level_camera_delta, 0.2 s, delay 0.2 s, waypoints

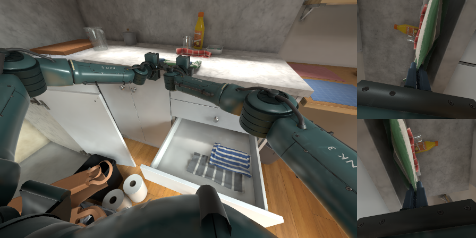R 52 192 611, 35 3 94, 2 -100 3, 3. L -84 193 659, 35 3 94, -3 100 -3, 4. Base. Head 12 42. Camera 1142, 0 67 74, 100 0 0

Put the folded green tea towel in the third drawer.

R500475495495500502501 L495475495489499503499 B500500500 E501500
